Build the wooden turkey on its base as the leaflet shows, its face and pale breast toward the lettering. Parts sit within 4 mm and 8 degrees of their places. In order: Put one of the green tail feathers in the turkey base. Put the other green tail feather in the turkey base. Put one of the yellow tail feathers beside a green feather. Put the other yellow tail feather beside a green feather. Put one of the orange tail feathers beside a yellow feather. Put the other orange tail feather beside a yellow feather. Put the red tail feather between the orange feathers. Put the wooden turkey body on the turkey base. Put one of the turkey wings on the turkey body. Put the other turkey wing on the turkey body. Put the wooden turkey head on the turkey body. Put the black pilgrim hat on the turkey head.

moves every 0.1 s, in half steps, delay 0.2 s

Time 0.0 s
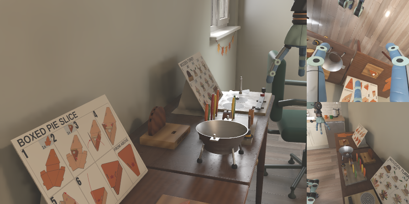C516 R599551485500600500452500412142t500418647i571541647m429541647e685487498

hold
B502499500
B509498501
B518496502
B527493503
B536491504
B543490505
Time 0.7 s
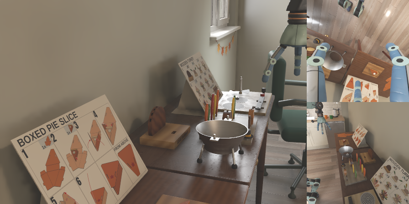C516 R594551489500600500453500412142t500418647i571541647m429541647e680487503

B549488506
B555487506
B560486507
B563485508
B565484508
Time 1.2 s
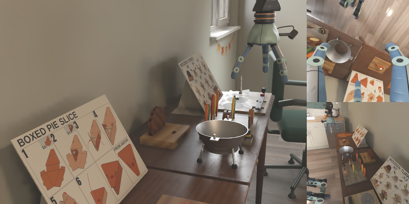C516 R573551506500600500455500411142t500418647i571541647m429541647e658487521

B566484507
B566484507
B564484507
B561485507
B557486507
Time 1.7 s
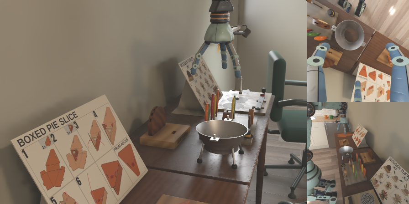C516 R544551527500600500457500409142t500418647i571541647m429541647e629487544

B552488506
B546489505
B539491505
B531492504
B522494503
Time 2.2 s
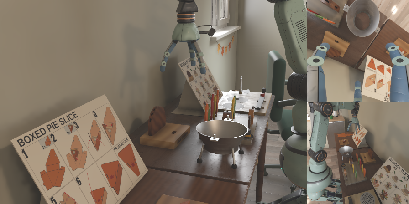C516 R522551542500600500460500409142t500418647i571541647m429541647e607487561

B514496501
hold
hold
hold
hold
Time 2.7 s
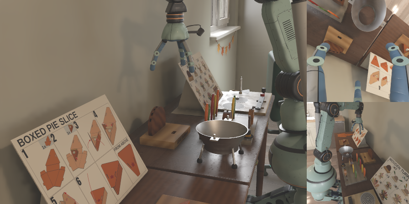C516 R517551546500600500460500408142t500418647i571541647m429541647e601487565

hold
R516498512499502498500t500505500i495497500m505497500
R534496525499506498500t500512500i490494500m510494500
R542498552499516494500i490494500m510494500
R545500578499526489500t500509499i491495499m509495499
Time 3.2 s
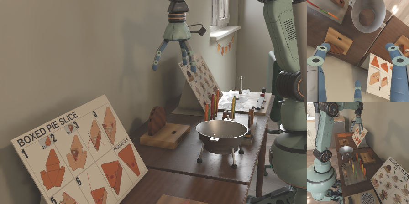C516 R520551548501600499458500409136t500424647i566538647m434538647e605486566

R545500589496532489500t500506500i491495500m509495500
R546500591496534489500t500506500i490495500m510495500
R548500590495534487500t500506500i490494500m510494500
R548502583495534487500t500507500i490494500m510494500
R550504578496534489500t500507500i490494500m510494500
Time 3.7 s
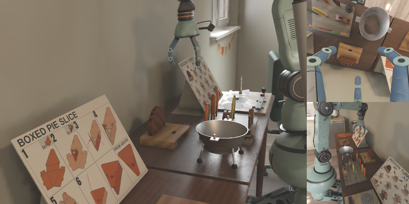C516 R533551571510599493434502425105t500436647i551530647m449530647e614483569

R551504577496536489500t500508500i490494500m510494500
R554506573494536489500t500508500i490494500m510494500
R552510569493534492500t500509500i490494500m510494500
R552512565494534494500t500509500i489494500m511494500
R555516563494536494500t500511500i489494500m511494500
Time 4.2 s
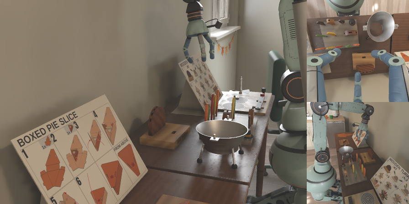C516 R548552591515597482413504451075t500448647i537521647m463521647e618483568

R554520561493536495500t500512500i495497500m505497500
R553524560493534495500t500512500i496498500m504498500
R552530558494534497500t500512500i498499500m502499500
R552536556493536499500t500505498i491495497m509495497
R553540555493536499500t500504500i499499500m501499500
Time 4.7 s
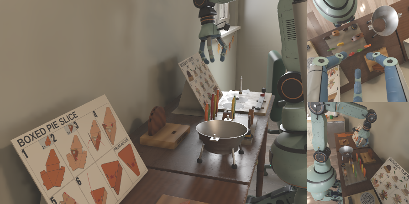C516 R563558608509595470402504483049t500465647i527516647m473516647e618483567

R553544555494534501500t500505499i493496498m507496498
R554548552495534503500t500511497i489494495m511494495
R557552549495536503500t500501501i503502501m497502501
R557554546495536503500t500497501
R556556540497532504500
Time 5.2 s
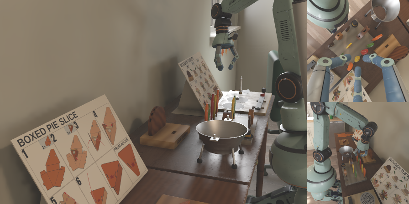C516 R578571622495592462402502518027t500475645i517510643m483510643e614484571

R546558529499524503500i504502501m496502501
R530556518500516500500
R514546508502508499500
R503530501
R499514498
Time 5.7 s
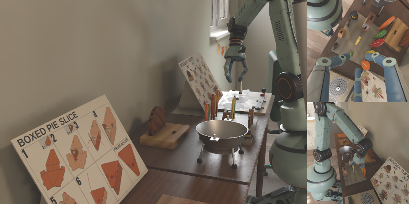C516 R588586629485591462407500537044t500470646i526515647m474515647e613485579

hold
hold
R500500500
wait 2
R504520500t500504500i496497500m504497500
R508542498
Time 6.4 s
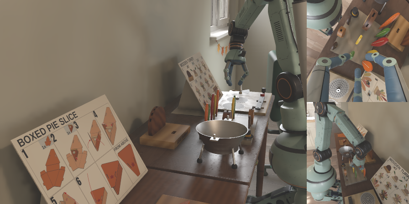C516 R588587629485591462407500537044t500470646i526515647m474515647e613485579

R506558499t500504500i496498500m504498500
R502564499t500504500i495498500m505498500
R500566500500502500500t500504500i495498500m505498500
R500562500t500504500i496497500m504497500
R500548500500500500500t500504500i496497500m504497500
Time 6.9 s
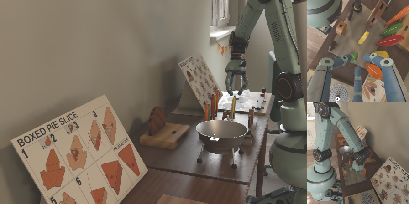C516 R589603629485591462407500537030t500476646i520512647m480512647e610488588

R499534498t500504500i496497500m504497500
R500516500t500504500i495498500m505498500
Rt500504500i495498500m505498500
Rt500504501i495497500m505497500
Rt500504501i495497500m505497500
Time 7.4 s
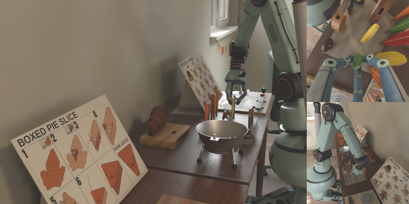C516 R589611629485591462407500537017t500482646i514508647m486508647e608490593

Rt500505500i495497500m505497500
Rt500506500i495497500m505497500
R500496500t500501499i495497499
R500480500t500503498i498498498m502498498
R501458497t500511494i488492492m512492492
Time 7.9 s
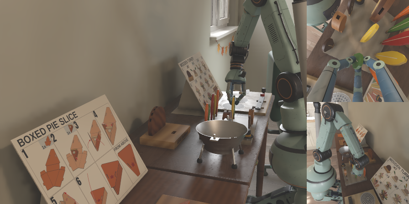C516 R589610629485591462407500537006t500486648i508506648m492506648e608490593

R508434486t500521489i479487484m521487483
R514418472499498498500t500525485i474483478m527483477
R508414452494494489500
R497422440494490481500m525484479
R484440442496488472500i475484478m526484478
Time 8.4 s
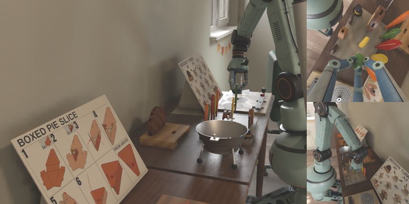C516 R591592622488591461407503536001t500488646i505504646m495504646e613485577

R475456450498486467500
R467466461501486465500
R460470469505488468500
R452474476510488469500
R444480481516488471500
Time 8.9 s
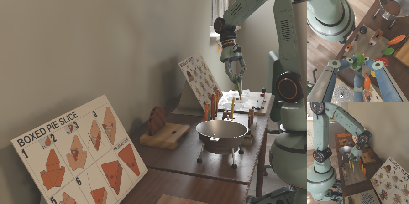C516 R584579610520591463408531525001t500488646i505504646m495504646e616483569

R431482483522490474500
R421484484525492479500
R408486482527492483500
R399490478529492486500
R396494473530492493500
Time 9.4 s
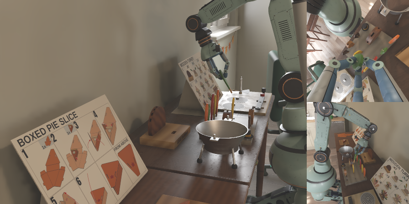C516 R565574606545588486415547525001t500488646i505504646m495504646e607486574

R398496469528494496500
R400500464527496499500
R403502460527496503500
R403504453526496506500
R408506450524496507500
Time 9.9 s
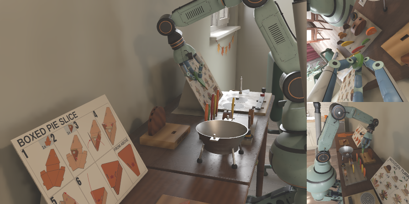C516 R537573598549586513416543533001t500489646i505504646m495504646e588493574

R410508445523498508500
R413510441522498511500
R417512436520498512500
R421512432518498513500
R425516430519498514500
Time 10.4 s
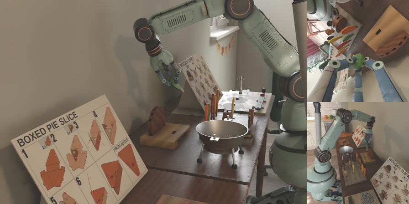C516 R512575582542584534412528539001t500488646i505504646m495504646e571505565

R429518425518498515500
R431522421516500516500
R435528424516500516500
R437538427515500515500
R441546434511500512500
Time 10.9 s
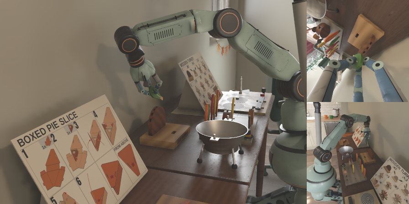C516 R492580561530582548410509542001t500489646i505504646m495504646e557520551

R452552463507500508500
R466554492
R482544508499500503500
R494530510
R501512506
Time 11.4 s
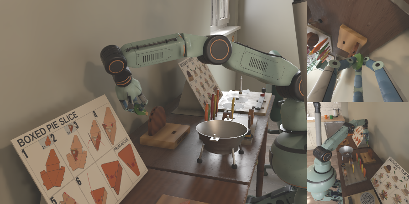C516 R480593553525581553410500543001t500489646i505504646m495504646e548538543

hold
hold
hold
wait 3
R506508511499500498500
R511514519496500497500
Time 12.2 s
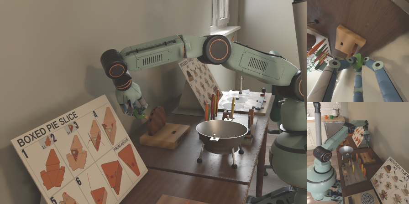C516 R480595554525581553409500542001t500488646i505504646m495504646e549537543

R511514519495500496500
R509512516
R506510511499500498500
R505504509
R502502508
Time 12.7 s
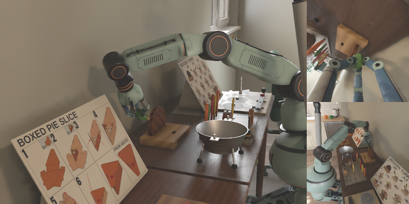C516 R483598558527582551409503542001t500488646i505504646m495504646e549534547

R502504508
R503504505
hold
hold
hold
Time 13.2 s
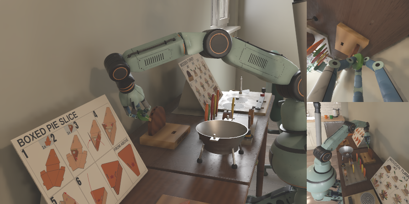C516 R483599559527582551409504542001t500489646i505504646m495504646e550532548

hold
R503504510
R508510518
R509510520
R508508518
R504506511
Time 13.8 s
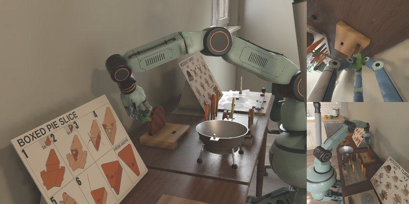C516 R485601562527582551410504542001t500489646i505504646m495504646e551530549

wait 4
Rt500512494i486491491m514491491
Rt500499500i499500500m501500500
Rt500498500i502501500m498501500
Rt500496500i503502500m497502500
Rt500494499i508504499m492504499
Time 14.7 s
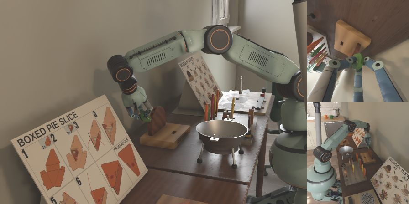C516 R485601564527582550410503542004t500487647i506505646m494505646e551530550

Rt500493500i508503500m492503500
Rt500497500
Ri504501501
Rt500502500
hold
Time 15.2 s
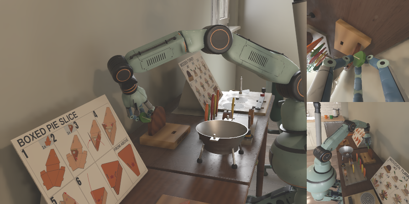C516 R485602564527582551409504542020t500480646i515509646m485509646e551529550

Rm499500500
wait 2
R494484489t500488500i510506500m490506500
R489464481
R495442471i509505500
R510424469
R538424490500498500500
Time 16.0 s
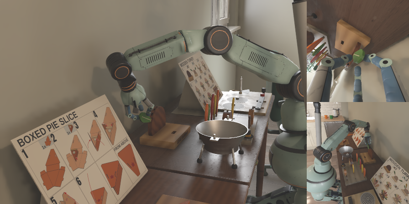C516 R484596561527582551409504542039t500472646i523513647m477513646e551530548

R563434515498498501500
R577450540496498500500
R583468555494498501500
R586480560492500502500
R585486558492500502500
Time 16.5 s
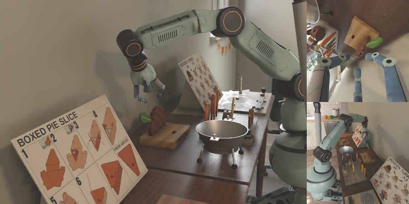C516 R498579564525583549409504540044t500470646i526515647m474515646e568507555

R587488559492500502500
R586488557492500502500
R585488558492498502500
R586490560492498502500
R586496560491500505500
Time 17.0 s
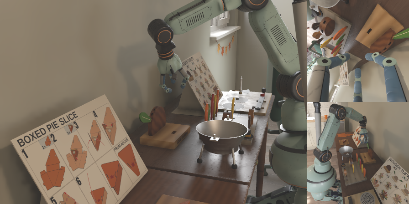C516 R522576580522587543408504539044t500470646i526515647m474515646e593490566

R586502560492500507500
R583514555492498507500
R578526546492498507500
R562536530
R541542512498500501500
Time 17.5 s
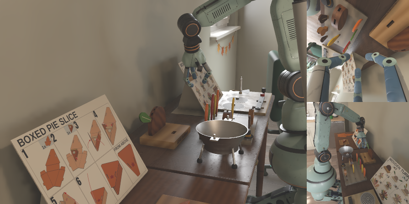C516 R546577595516592536407501537044t500470646i526515647m474515646e617483569

R520538503498500501500
R507530501
R502516499
hold
hold
